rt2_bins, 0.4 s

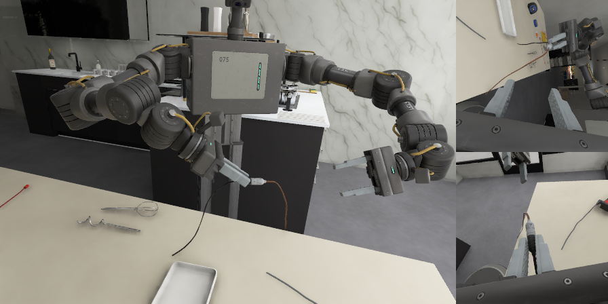R 592 -129 208, 16 81 -56, 98 -19 0, 12. L 622 117 197, -26 -92 -29, -50 -13 86, 55. Base. Camera 1080 -315 476, -89 27 -37, 27 96 5

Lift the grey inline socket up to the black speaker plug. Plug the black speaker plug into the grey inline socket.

0 117 116 70 128 128 115 254 129 134 131 131 120 128 126 128 128 128
